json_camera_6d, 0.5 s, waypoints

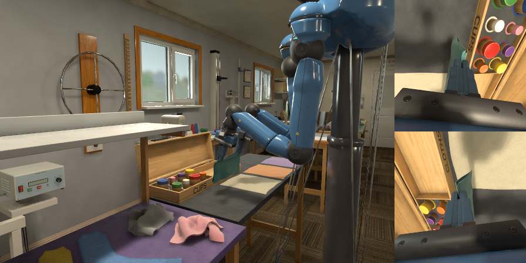R 219 102 1379, -26 92 28, 79 37 -49, 2. L 105 123 1214, -25 92 29, -78 -37 50, 2. Base. Camera 441, -1 -99 -12
{"right": {"position": [0.219, 0.102, 1.379], "rotation": [0.560, -0.092, 0.823, 0.787, 0.369, -0.494], "gripper": 0.002}, "left": {"position": [0.105, 0.123, 1.214], "rotation": [-0.566, 0.097, -0.818, -0.784, -0.370, 0.499], "gripper": 0.002}, "base": [0.000, 0.000, 0.000]}

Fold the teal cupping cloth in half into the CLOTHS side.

{"right": {"position": [0.235, 0.087, 1.440], "rotation": [0.564, -0.098, 0.820, 0.770, 0.420, -0.480], "gripper": 0.000}, "left": {"position": [0.120, 0.107, 1.274], "rotation": [-0.560, 0.096, -0.823, -0.772, -0.421, 0.476], "gripper": 0.001}, "base": [0.000, 0.000, 0.000]}
